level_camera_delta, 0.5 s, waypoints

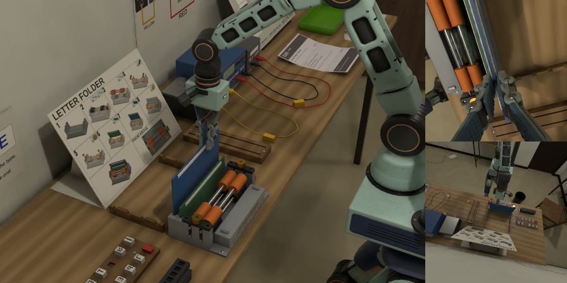R -18 962 1338, -2 100 0, -89 -2 46, 7. Base. Camera 1150, 0 58 81, 100 0 0

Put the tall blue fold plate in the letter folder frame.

R500550500500500500493 B500500500
